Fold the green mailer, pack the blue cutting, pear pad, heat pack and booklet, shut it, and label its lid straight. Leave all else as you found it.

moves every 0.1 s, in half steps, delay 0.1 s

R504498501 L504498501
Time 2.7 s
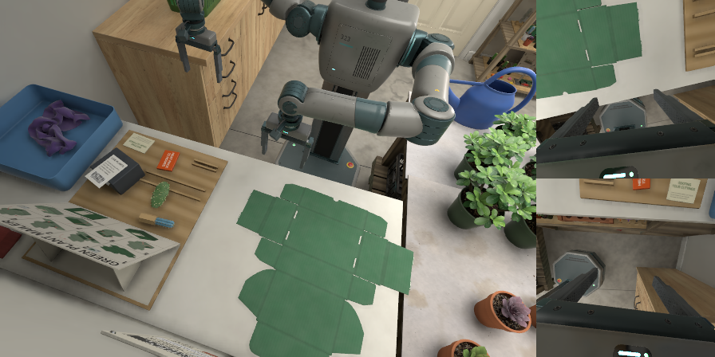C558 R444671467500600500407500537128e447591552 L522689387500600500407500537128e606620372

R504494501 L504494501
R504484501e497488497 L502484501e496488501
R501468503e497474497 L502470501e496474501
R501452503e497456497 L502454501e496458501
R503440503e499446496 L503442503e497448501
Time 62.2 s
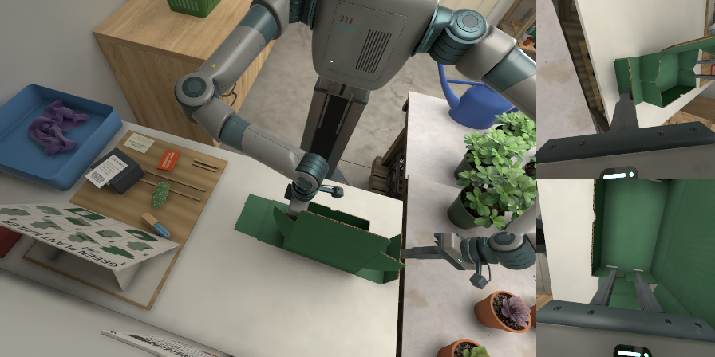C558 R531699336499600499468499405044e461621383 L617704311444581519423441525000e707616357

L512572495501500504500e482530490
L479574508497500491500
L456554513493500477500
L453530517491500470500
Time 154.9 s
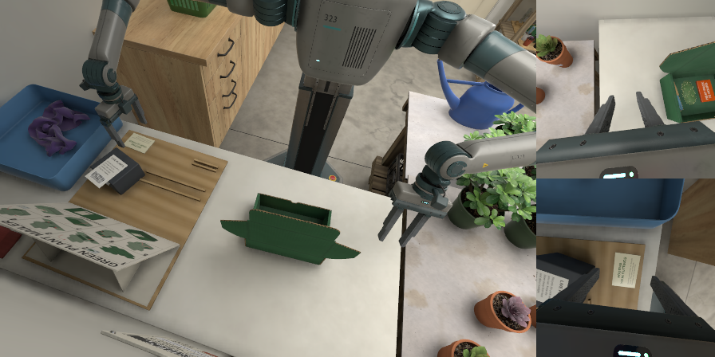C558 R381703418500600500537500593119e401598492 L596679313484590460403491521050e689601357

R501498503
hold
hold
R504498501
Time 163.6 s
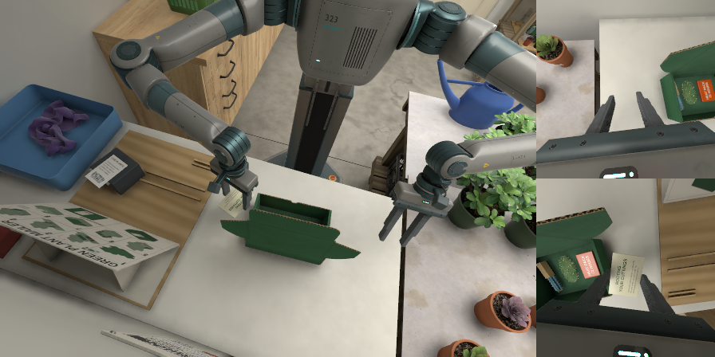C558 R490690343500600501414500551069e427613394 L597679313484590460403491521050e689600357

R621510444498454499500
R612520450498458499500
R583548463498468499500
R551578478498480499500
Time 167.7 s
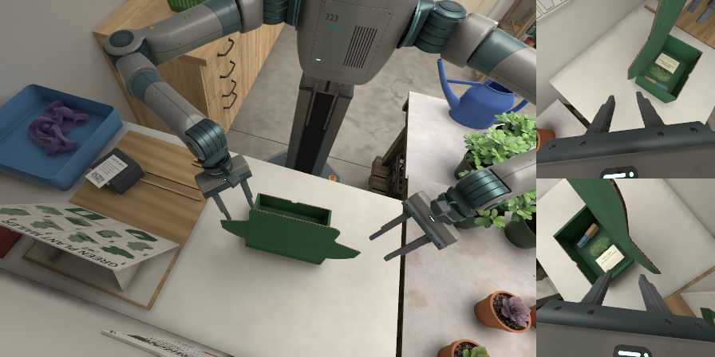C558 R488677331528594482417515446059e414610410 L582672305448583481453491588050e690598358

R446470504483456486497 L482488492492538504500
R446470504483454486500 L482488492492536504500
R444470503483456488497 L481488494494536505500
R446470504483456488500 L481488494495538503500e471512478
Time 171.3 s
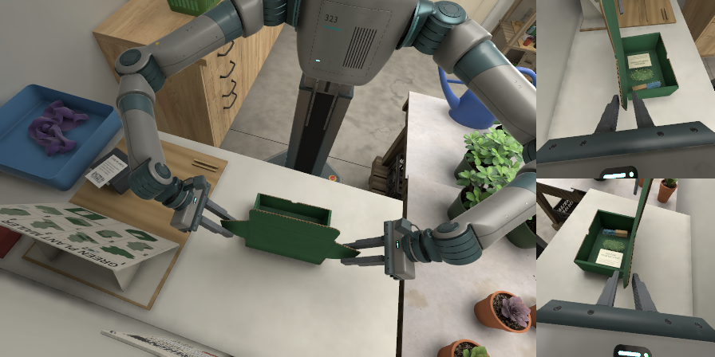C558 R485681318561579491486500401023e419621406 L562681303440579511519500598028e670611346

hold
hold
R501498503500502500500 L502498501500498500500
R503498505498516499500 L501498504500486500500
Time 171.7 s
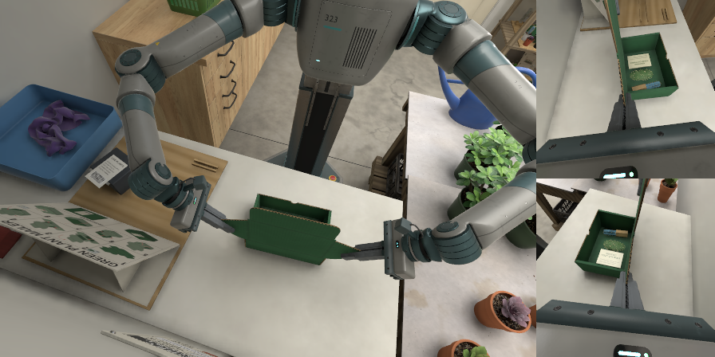C558 R485681318561579491486500401002e419621406 L562681303439579511518500598002e670611346

R503498509498532499500 L501498509500470500500
R505498512498544499500 L500498513500458500500
R507498513498548499500 L500498513500454500500e522470509
R507498511498548499500 L498498514500454500500
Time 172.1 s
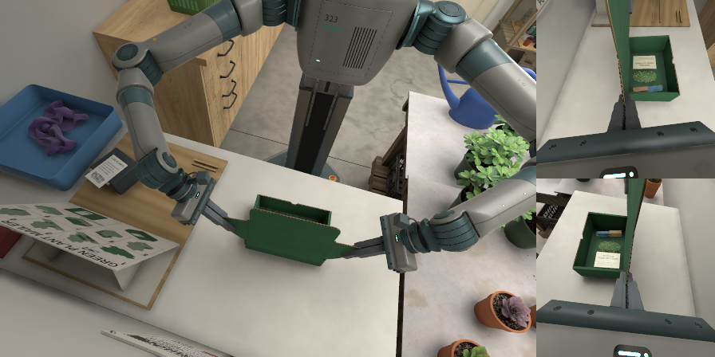C558 R485681320558579478465499406002e414621413 L562681304438579498498501600002e675608348

R509498511498548499500 L496498511500454500500
R509500511498548499500 L496498513500452500500
R511500512498548499500 L493498515500452500500
R511500512498548499500 L493498515498454499500
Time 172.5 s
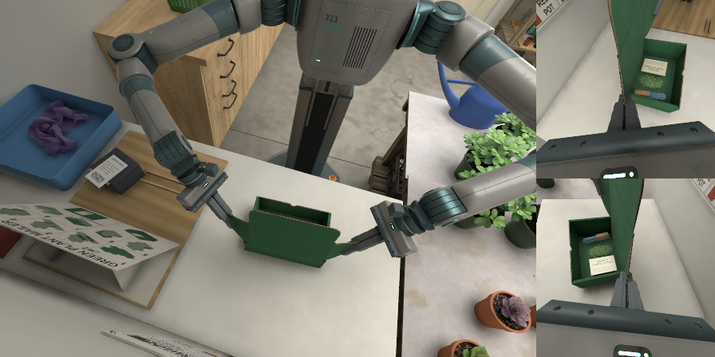C558 R487681321549578462440499420002e410619420 L561681306441578481471501596002e677603349

R513500511498548499500 L491500514497454501500
R514500509496548501500e499504504 L490502512497454501500
R515500507496548501500 L488502511497452501500
R515502507496548499500 L489500509497452501500e469540486
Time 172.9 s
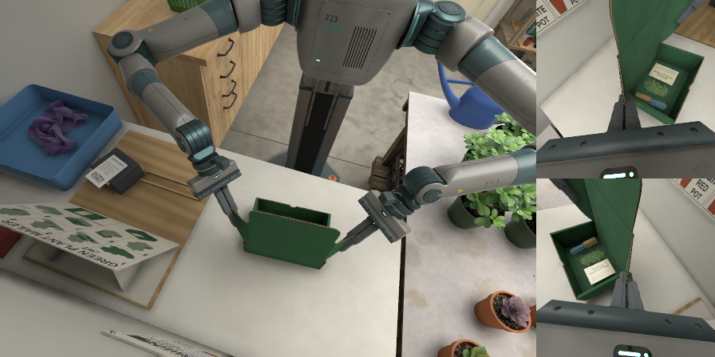C558 R489681322536577448420497441002e409620422 L560681308448577464446503584002e676608349

R515500505496548499500 L487500508497454501500
R516498503498548499500 L486498506502454501500
R517498499503548499500 L486496506506454500500
R518496497507546498500 L486494506509454499500
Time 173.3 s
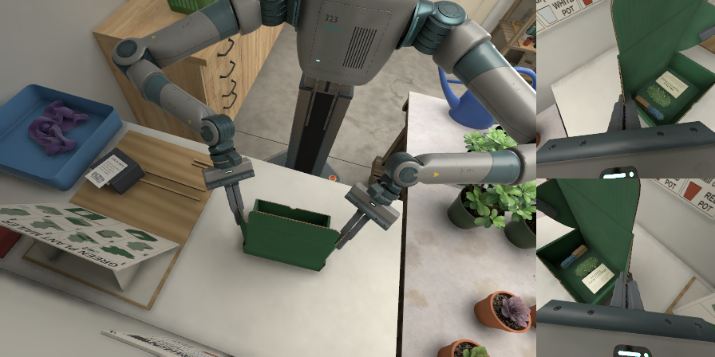C558 R491681323520577439406498466002e413626419 L557681309459577451425502566002e669614346

R518496497507546498500 L486496506509456499500
R518498497503546499500 L484498505504456501500e426518475
R518500497498546499500 L484502505497458503500e427524479
R518502497489546501500 L484504505491458503500
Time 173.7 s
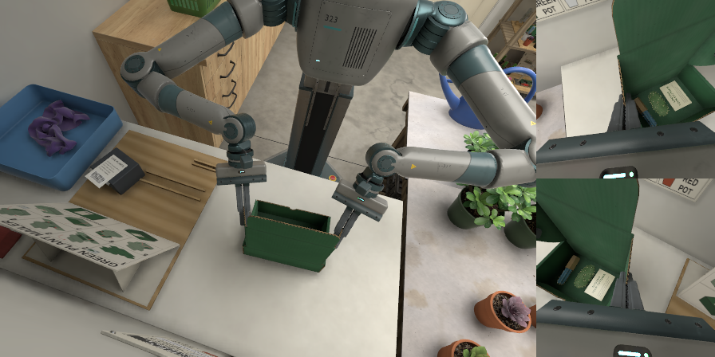C558 R494681322504578438400500493002e420631410 L554681310473578444410500543002e657618342

R517506499485544502500 L486506504484460505500
R517510499477538501500 L488510505477464507500
R515514500470532503500 L491514503470470509500
R510518501463524505500e535564501 L494520505461480511500
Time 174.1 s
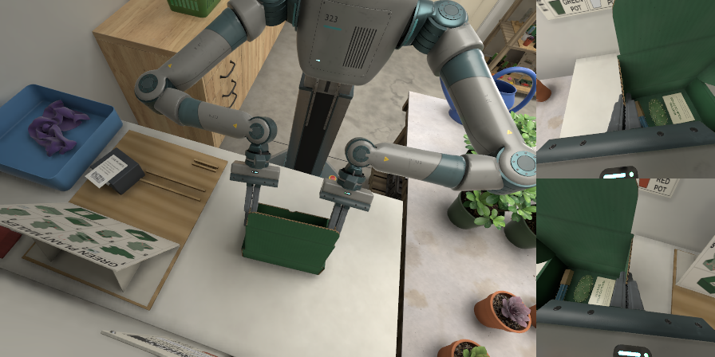C558 R497682322488570429401500517002e428641405 L552683310484570430403500523002e645626340

R507522504458516506500e527564515 L496522507457488511500
R504524508456508507500e518562531 L499526508455494511500e478564518
R505526512453504508500e513564538 L503526511455498511500e481560521
R504526514455502509500 L504528514455500509500
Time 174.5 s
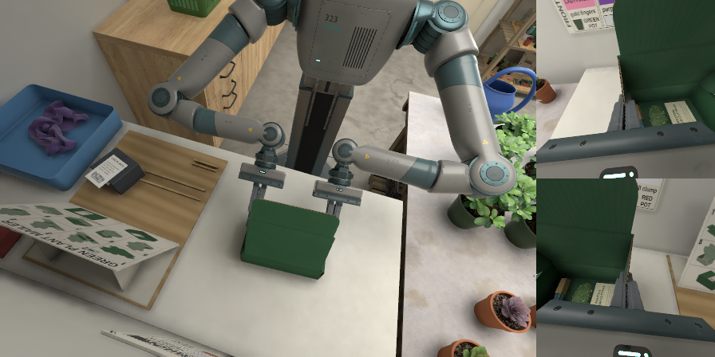C558 R497687322480549415403502523002e431652409 L551686311484548414402499518002e641637343

R503526516457502510500 L505528518458500508500
R504518514468500507500 L503520516471500506500
L503510511484500503500
hold
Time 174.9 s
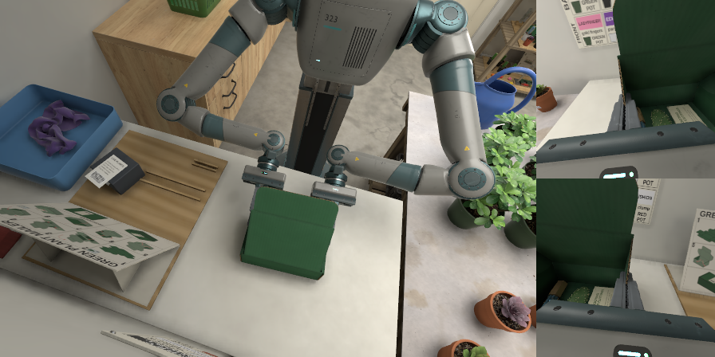C558 R498690324479530407403502523002e433660415 L552690313482529406402498518002e639645346

hold
hold
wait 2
L501500503502500501524
hold
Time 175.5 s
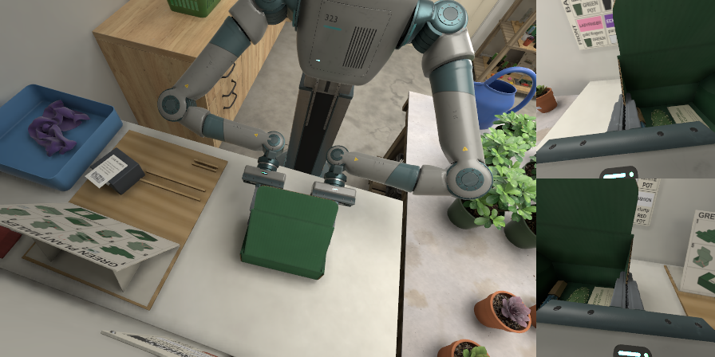C558 R498690324479529407403502523002e433660415 L552690313482529406402498518010e639646347

hold
hold
L501494509
L507482544e494502500
L518466581502498501500e493508502
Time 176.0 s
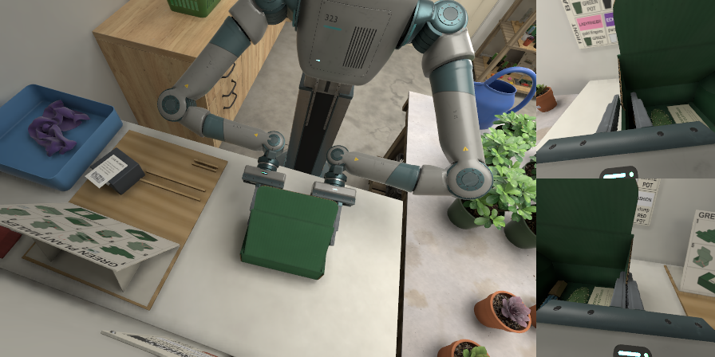C558 R498690324479530407403502523002e433660415 L552690314482530406402498518026e639646347

L545446583503498499500e516496501
L565436560503500497503e547476498
L562440522507510490500e570444491
L544454495512520483506e579418483
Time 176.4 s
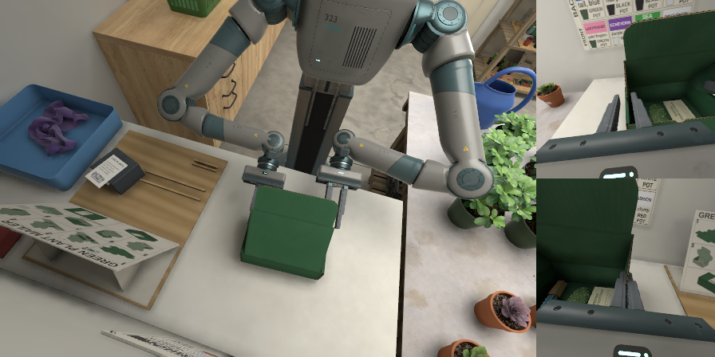C558 R498690324479530407403502523002e433659415 L559682326482532407402499518029e645643346

L527462481516528476500
L518468476517532472500
L516468476519534473500
L515468478519534473505
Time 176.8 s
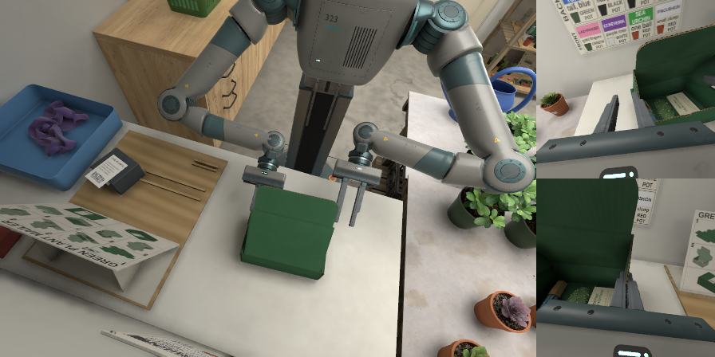C558 R498690324479530407403502523002e433660415 L564676322473543414407510534032e657626344

L517468478519534473500e570382505
L517470478519534473503e564382510
L519470479522534471500e560380515
Re503500497 L519470479522534471503e551384518
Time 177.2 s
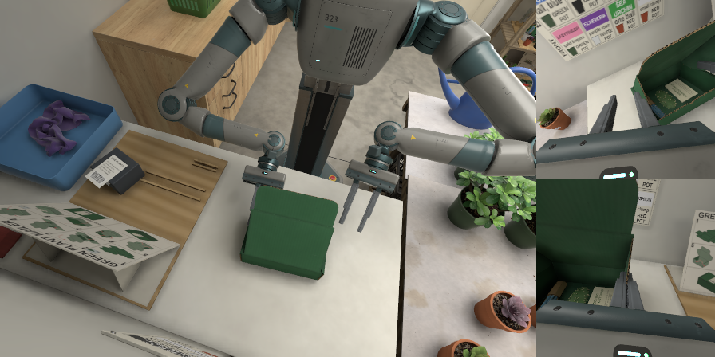C558 R498690324479530407403502523002e433660415 L566671318465557425418520554040e669606345

L519470479521534473500e540388521
L519470481519534473503
L519468479519534473500
L519468481519534473504
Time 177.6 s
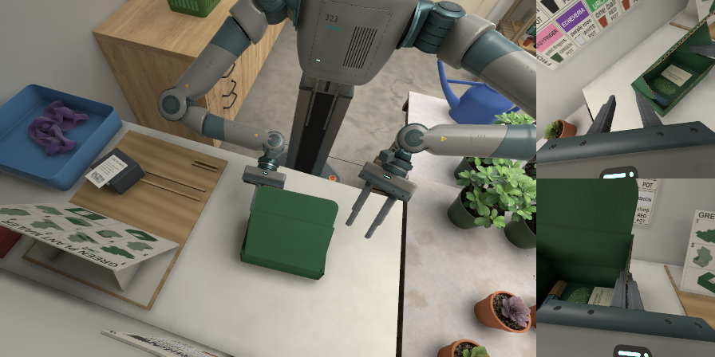C558 R498690324479530407403502523002e433659415 L570667314462571440434525571046e675588348

L514466481521534473500
L505466483521532473505
L490466484519532473500
L475466486520534471507
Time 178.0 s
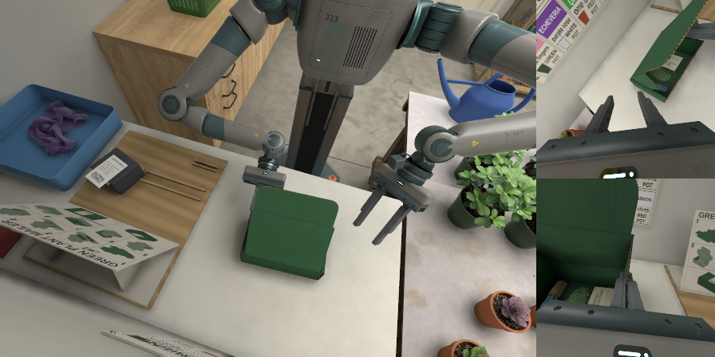C558 R498690324478530407403502523002e433659415 L572661311465583456454525585055e672571350

L457464491520534471500
L442464492520534471508
L430464497519534473500
L425466497519534473506
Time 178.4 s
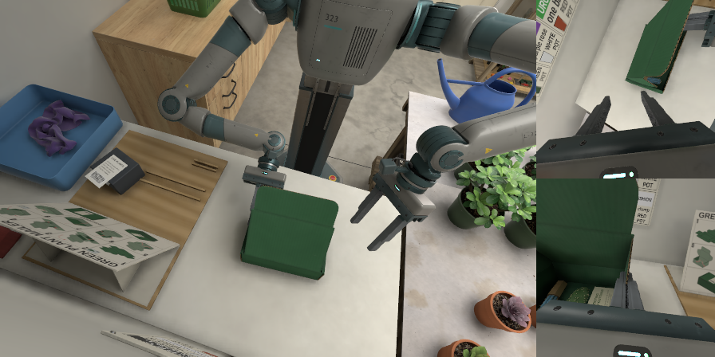C558 R498690324479530407403502523002e433659415 L564656308473592472476521595070e657561347

L423464499519534473500
L418466501519534473504e368494473
L403474507517532474500e352500476
L388484515516530476500e340510481
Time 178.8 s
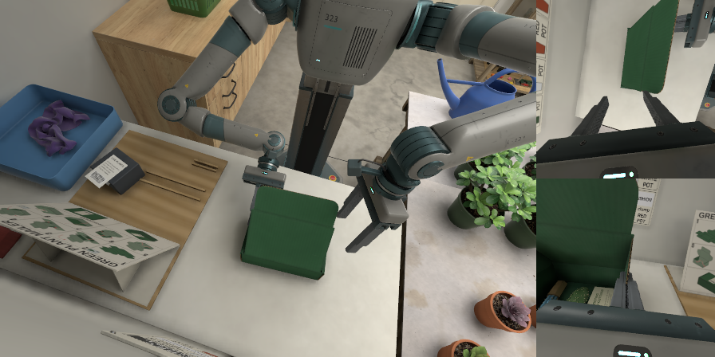C558 R498690324479530407403502523002e433660415 L551650307484598487498512599080e635558343

L375496523513524479500e337522486
L371504529512520483500e336530494
L370510532509518486500e339534504
L377510532508516488500
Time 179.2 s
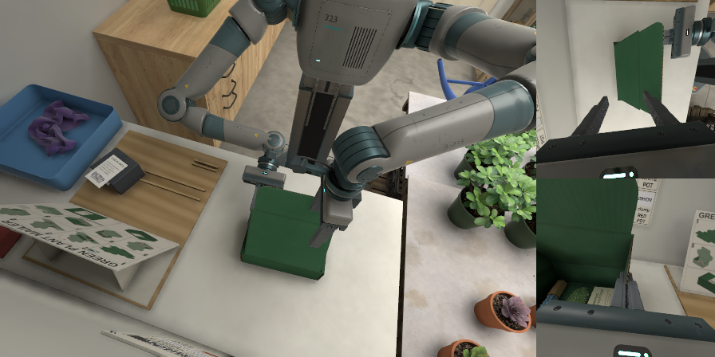C558 R498690324479530407403502523002e433660415 L530650311496600497514503599080e608562341

L412508525504512493500
L456502513501506496500
L490500505
hold
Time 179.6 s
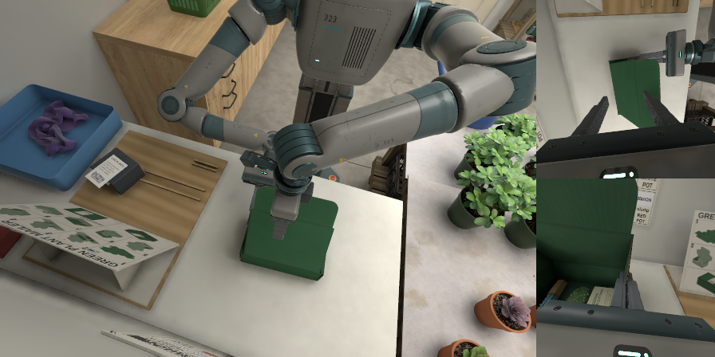C558 R497690324478529407403502523002e433660415 L516651315501600501520499598080e595566343

hold
hold
hold
hold
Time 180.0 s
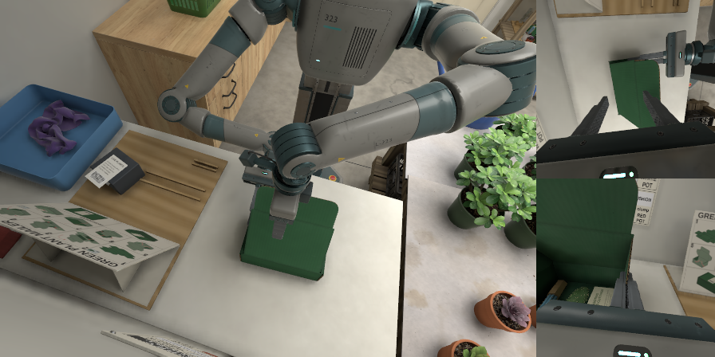C558 R498690324478530407403502523002e433660415 L516651315500600500520500598080e594566343

L504496501
hold
hold
L503498503
hold
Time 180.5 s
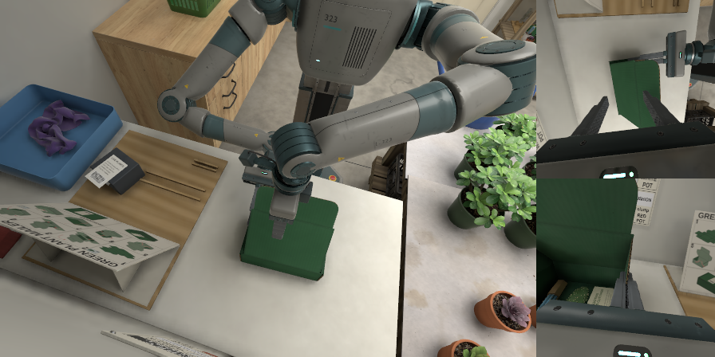C558 R498690324478529407403502523002e433660415 L516651315500600500520500598080e595566343

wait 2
L509512519
L513528538
L517544552
L517550554500502500500e512506495
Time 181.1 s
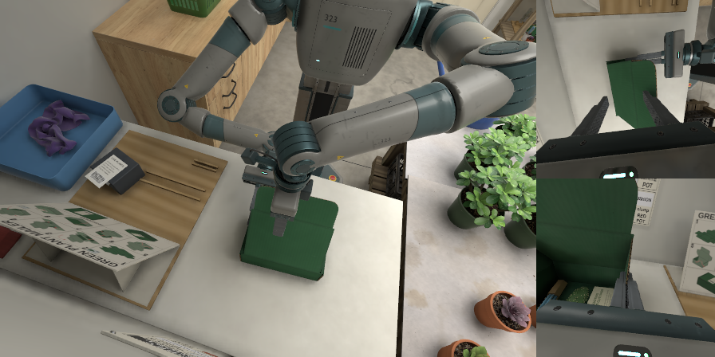C558 R498690324478529407403502523002e433660415 L517655319500600500520500598080e597566342

L515556547
L511562539
L510570528
L507574517500500500488
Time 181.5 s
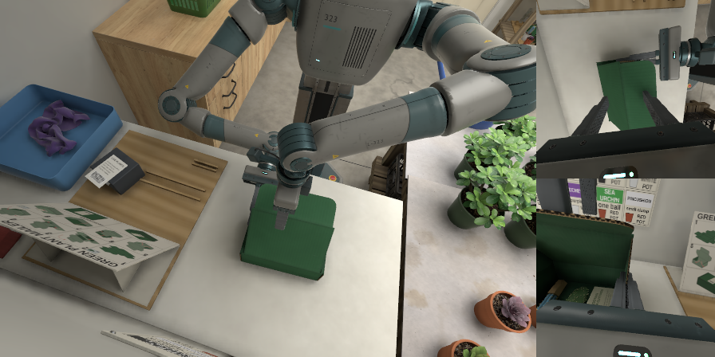C558 R498691325479528406403502523002e433660415 L519664325500600500520500598079e598568341

L503574503
L500570485500500500489e483548493
L499556483e483542495
L499544483500500500488
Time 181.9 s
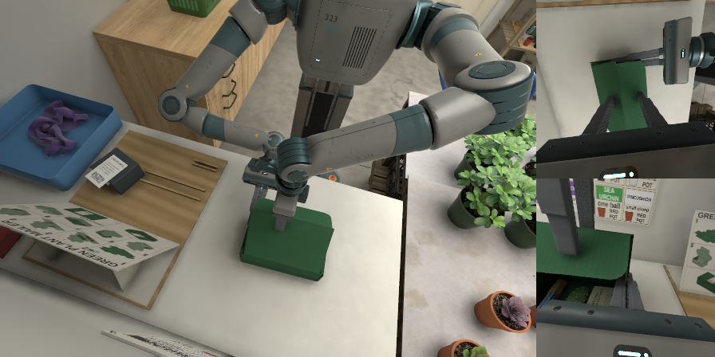C558 R498691324478529407403502523002e433660415 L519674324500600500520500598056e596574340

L500534481
R503492499501500498524 L502528486
L504522489
L501516496502500501500
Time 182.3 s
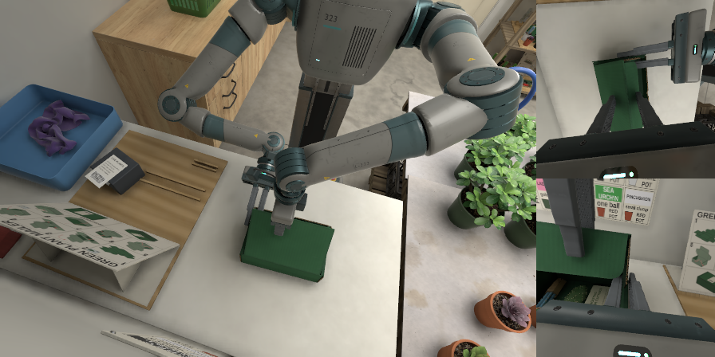C558 R497691324478529407403502523025e433660415 L518676321500600500521500598047e595576340

R508492501500500500500 L500516500
R508490507
R516482536
R520474569e497510516
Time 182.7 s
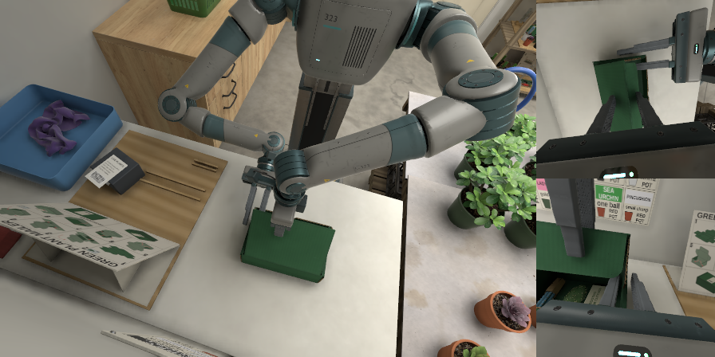C558 R498691326478529407403501524026e433660416 L518676321500600500521499598047e595577340

R513466590e490508526
R496466593e476500536 L501512498
R462468574e453478550
R434476550e436460557
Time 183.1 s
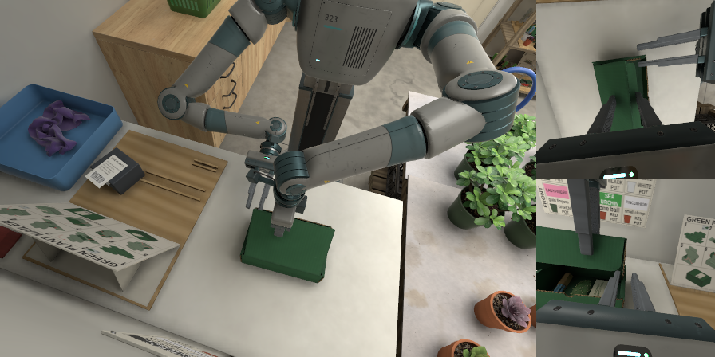C558 R497685340478529407403502523026e430660421 L518678321500600500521500598046e595578340

R440486525
R465492510
R491496503
hold
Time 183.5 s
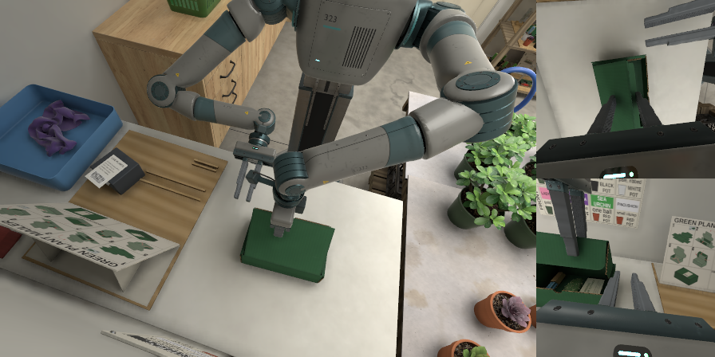C558 R489684343478529407403502523026e423656427 L518678321500600500521500598045e595578340

hold
hold
R464490493514508502506 L509522511484502503500
R427480485528518505513 L514542521468502507500
R398472478537524508500e465426478 L516552528458502508500
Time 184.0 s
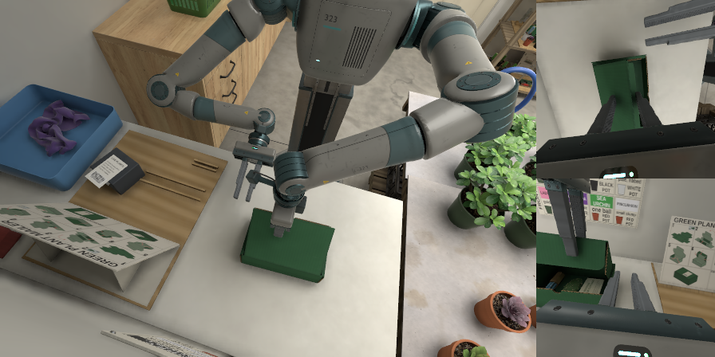C558 R486683342476532408403500526039e421652426 L518679322499600496521504598046e595576340

R391470480541526509506e468420475 L514550528455502509500e480474510
R390472482541526509500e470422476 L512548523455502509500e475498505
R389472486541528509503e475428480 L509544519457502510500e480526498
R392478491541528509500e480436483
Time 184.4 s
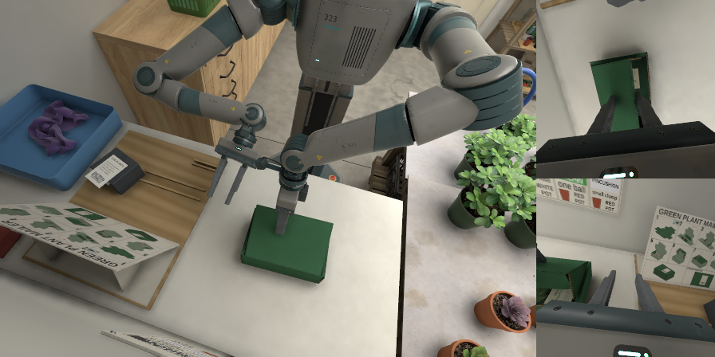C558 R468679338461550423408489538048e416640423 L520688326493595469521531593046e592573341

R392480497543528509500e484442484 L503512509489500503510
R396486505544528508500e488450486 L503506509497500501500
R397490514542528507500e489456488 L503508511500500500509
R399494521542528507500 L505510516509500499500
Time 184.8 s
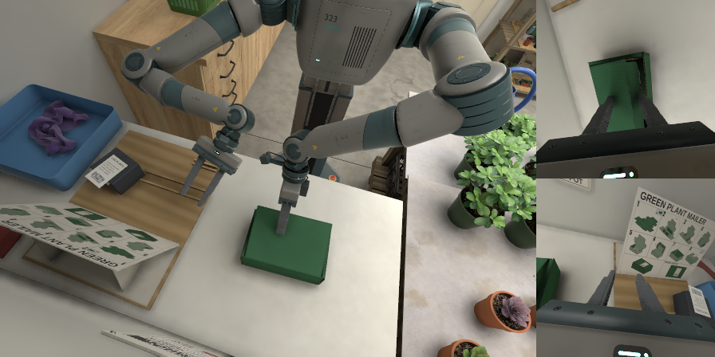C558 R449676338448565445416473548048e413630421 L521690327491592461521540589067e592575341

R400496525541526509500 L507510519523500495511
R400498525541526509500 L507512523534500492500
R402500526541526509500 L507514525540500492500
R402500524541528509500 L507518525542500492500
